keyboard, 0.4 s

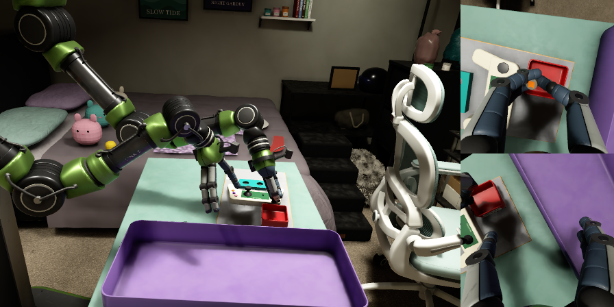R 12 466 788, 36 90 -23, -42 -6 -90, 126, tips 0 -75 145, 12 74 147, -12 74 147. L 161 523 889, 39 92 1, 4 -1 -100, 0, tips 0 7 141, 12 -2 143, -12 -13 146. Base. Camera 1399, 2 41 91, 100 -5 0

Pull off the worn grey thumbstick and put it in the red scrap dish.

R> f1 L> d5 f7 s13 q8 j1 thumb 0 0 1 middle 0 1 -1
